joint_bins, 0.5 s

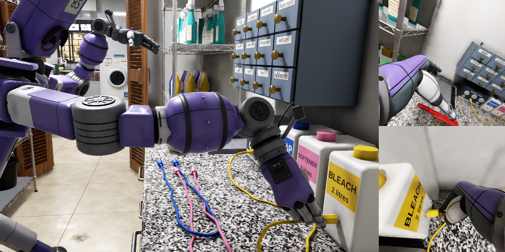R joints 112 57 -74 53 -133 75 -51, 641 -600 55, 61 -5 -79, -40 -88 -25, 0, tips 10 41 123, 16 56 127, 6 44 64, -10 42 56. L joints 100 64 -8 105 91 -85 73, 496 277 390, 27 -82 -51, -95 -30 -3, 96, tips 15 12 123, 21 -106 124, 4 -106 125, -13 -107 122. Torso joints 343. Base. Camera 238 -1006 338, 33 92 -21, 94 -33 2

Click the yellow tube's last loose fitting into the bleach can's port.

125 138 127 148 127 133 137 0 128 128 128 128 128 128 128 128 128 128 128 128 127 129 129 129 129 128 128 255 128 128 128 128 128 128 128 128 128 128 128 128 128 128 128 128
